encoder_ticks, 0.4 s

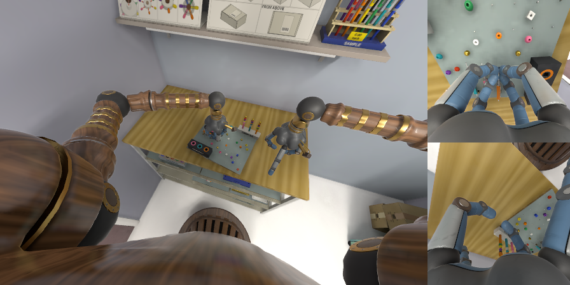R joints 60 89 -103 130 80 -81 -1, 519 -239 990, 0 0 -100, 32 95 0, 24, tips 0 -21 163, 146 0 157, 0 22 163, -146 0 157. L joints 39 74 -102 108 71 -84 96, 607 98 893, -1 -1 -100, -92 -40 1, 6, tips 0 13 177, 12 0 178, 0 -12 178, -12 0 177. Torso joints 389. Base. Camera 106 12 1620, 53 11 -84, 19 -98 0
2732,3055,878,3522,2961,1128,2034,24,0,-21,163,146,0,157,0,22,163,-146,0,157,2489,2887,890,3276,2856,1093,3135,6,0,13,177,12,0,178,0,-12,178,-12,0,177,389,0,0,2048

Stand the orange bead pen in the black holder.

2732,3056,879,3523,2962,1127,2035,24,0,-21,162,146,0,157,0,22,163,-146,0,157,2513,2907,926,3306,2904,1086,3129,0,0,10,176,6,1,174,-1,-6,174,-5,-1,174,388,0,0,2048
